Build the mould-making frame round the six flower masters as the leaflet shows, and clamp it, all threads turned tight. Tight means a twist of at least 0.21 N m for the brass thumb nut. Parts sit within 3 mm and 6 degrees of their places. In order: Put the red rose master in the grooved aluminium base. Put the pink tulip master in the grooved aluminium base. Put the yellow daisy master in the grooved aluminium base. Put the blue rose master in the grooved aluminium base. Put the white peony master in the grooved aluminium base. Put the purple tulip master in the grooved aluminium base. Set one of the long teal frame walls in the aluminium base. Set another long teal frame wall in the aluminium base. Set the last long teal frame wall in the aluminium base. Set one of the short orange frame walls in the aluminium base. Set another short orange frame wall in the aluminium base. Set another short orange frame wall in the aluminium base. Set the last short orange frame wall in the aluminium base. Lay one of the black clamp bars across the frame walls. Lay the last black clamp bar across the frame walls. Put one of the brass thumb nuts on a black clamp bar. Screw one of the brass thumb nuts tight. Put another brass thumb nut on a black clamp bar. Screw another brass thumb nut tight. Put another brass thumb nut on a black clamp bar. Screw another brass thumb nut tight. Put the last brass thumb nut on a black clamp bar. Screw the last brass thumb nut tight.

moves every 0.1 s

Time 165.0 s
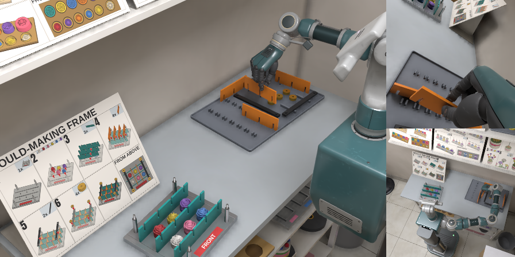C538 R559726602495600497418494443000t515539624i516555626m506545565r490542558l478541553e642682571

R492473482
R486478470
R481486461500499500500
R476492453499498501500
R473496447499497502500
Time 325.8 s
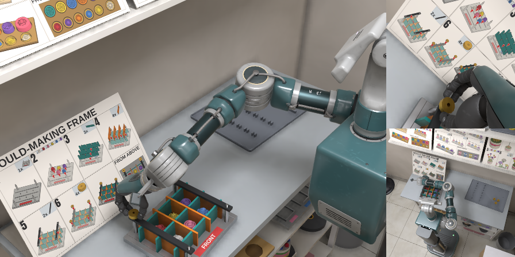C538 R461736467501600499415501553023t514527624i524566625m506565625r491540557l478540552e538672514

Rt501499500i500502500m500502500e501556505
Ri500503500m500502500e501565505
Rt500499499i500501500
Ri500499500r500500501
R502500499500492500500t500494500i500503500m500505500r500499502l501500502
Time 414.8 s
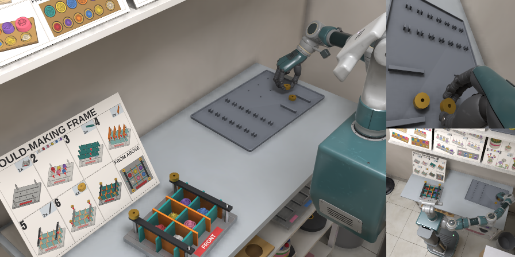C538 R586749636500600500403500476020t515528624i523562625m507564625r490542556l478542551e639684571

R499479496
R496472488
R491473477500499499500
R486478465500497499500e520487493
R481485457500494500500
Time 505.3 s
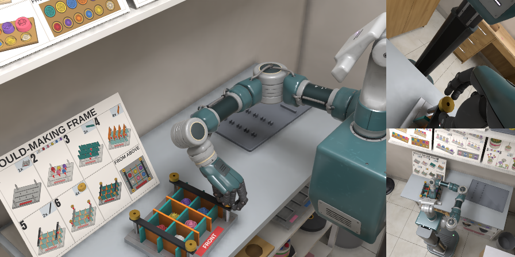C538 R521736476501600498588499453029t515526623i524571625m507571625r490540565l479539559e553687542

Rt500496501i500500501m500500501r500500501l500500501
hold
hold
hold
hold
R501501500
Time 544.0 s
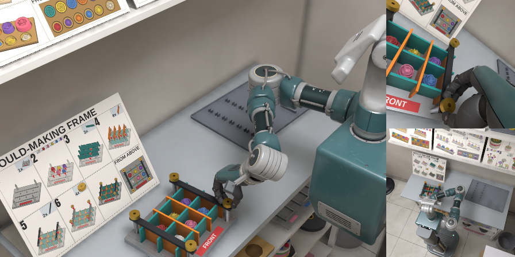C538 R521736476500600499435501576019t511531623i524563625m506565625r490542556l478542551e550687538

R501499501501503500500
R501499501501507500500
R501499500501510500500e493473493
R501499500501511500500
R501499501500511499500
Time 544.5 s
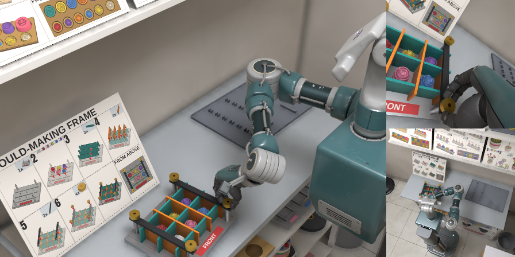C538 R521736476499600500444499583019t513531624i523563625m506566625r490543556l478542551e548680535

R502500501500511499500
R502500501500511499500
R503499501500511499500t509535484m499482491e497487494
R502499501500511499500e497486494
R502500501500510500500e497489493
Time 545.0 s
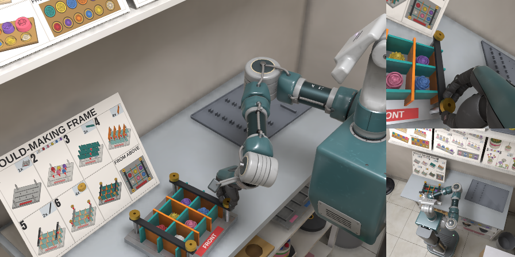C538 R521736476500600500461500592018t512531624i523563625m506565625r490543556l478542551e546678532

R502500500500510500500t511535484e497492494
R502500500500511499500e498492496
R502500500500511499500
R502499500500511499500e498496496
R502499500500511499500t512535483i497483493e498493496
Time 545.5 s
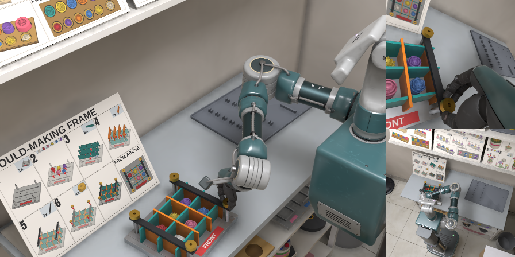C538 R521736476500600500478500598018t512531623i524563625m506565624r490543556l478542551e544675529

R502500500500511499500
R502500500500508500500
Rt513534485i497484494m499484493
R502500500499502499500t507517495i499492498m500492497e501497502
Rt501500500i500501500m501500500
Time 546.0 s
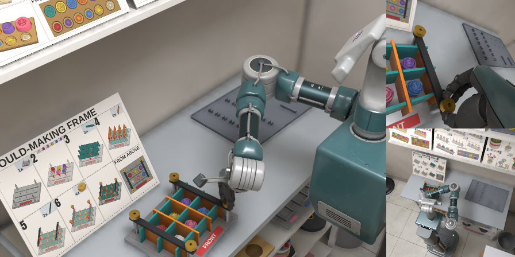C538 R521736476500600500489500599018t511531623i524563625m505565625r490543556l478542551e544674527

Rt500499500m501501500
R502500500t501499500i499502500m500501500
R501500499500500500500t501499500i500502500m499502500
R501500499t501498500i500503500m499503500
Rt502493500i500507500m500505500r500500503l500499501
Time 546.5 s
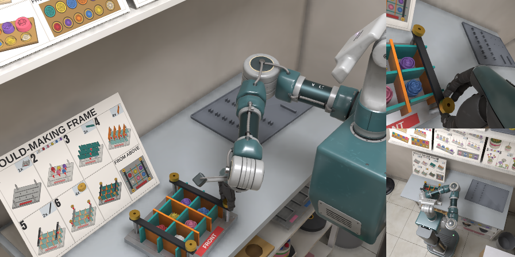C538 R521736476500600500489500599025t511527624i524567625m506568625r490543556l478542551e544673527

Rt503494500r500500504l501498505
Ri500503500m501502500r500499505l500499504
Rl500499503
Rr500497504l500500502
Rr500498504
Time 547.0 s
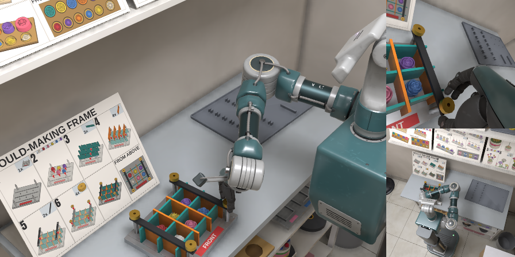C538 R522736476500600500489500599035t514522624i524572625m507572625r490541562l478540556e544673527

Rl501500502
Rr500500502
Rt501498500i500502500m500502500l500500502
R499492499t501493500i500507500m500507500l500500502
R497481499t501488500i500512500m500513500e502484500
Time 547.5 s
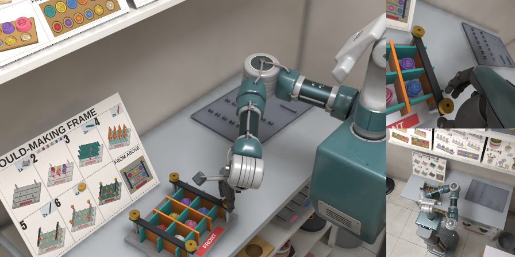C538 R521734476500600500489501599044t515517624i524577625m507577625r490540566l478540559e544673527

R493475499500495500500t500485500i500514500m500515500e504475501
R490475498500488500500i500510500e507465501
R490479498500479500500e510466504
R491483499500471500500e512475508
R492485499500467500500
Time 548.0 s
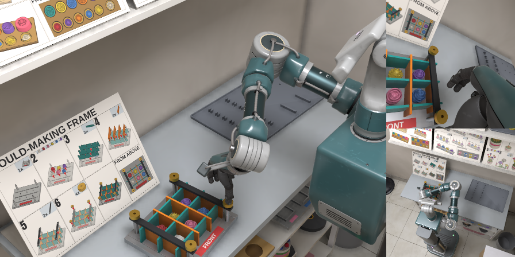C538 R516724476501600500457501590070t515504624i524589625m507589625r490540566l478540559e547658529

R491485499500466500500
R489484498500466500500
R488483498500466500500
R487482498500466501500
R487481498500465501500e522497525
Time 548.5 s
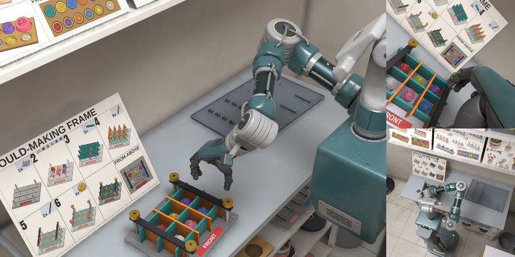C538 R510715475500600500413500549070t515504624i524589625m507589625r490540566l478540559e556654540

R487482498500466500500e521499523
R487482498500469500500
R489486498500474500500
R492490498500481501500
R496495498500489500500
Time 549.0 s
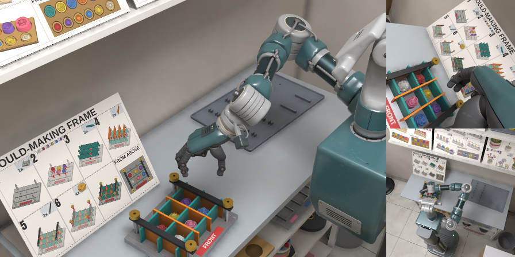C538 R504708475500600501400500505070t515504624i524589625m507589625r490540566l478540559e564655548

hold
R500499498499499500500
hold
hold
hold
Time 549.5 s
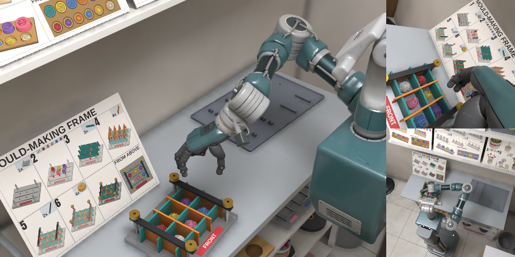C538 R504707475500600500400500503070t515504624i524589625m507589625r490540566l478540559e565656549

hold
hold
hold
hold
hold
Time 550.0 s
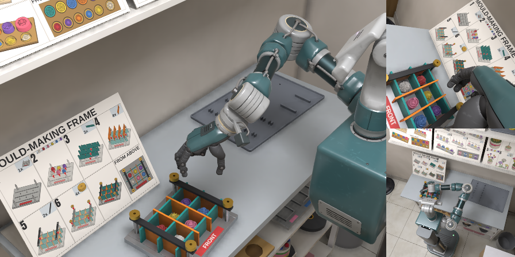C538 R504707475500600500400500503070t515504624i524589625m507589625r490540566l478540559e565656549

done
